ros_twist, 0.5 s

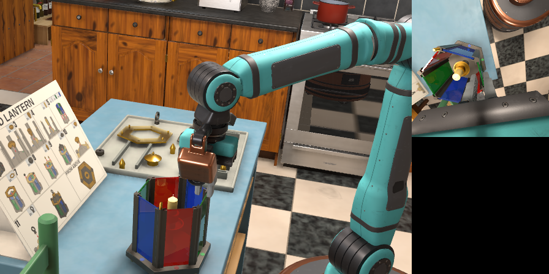R 558 156 188, 0 0 -100, -90 44 0, 15. Camera 789 1118 731, -21 -89 -39, -98 19 8

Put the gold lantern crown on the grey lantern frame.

twist: {linear: {x: 0.016, y: -0.189, z: 0.038}, angular: {x: 0.02, y: -0.02, z: 0.03}}
gripper: {position: 0.066}
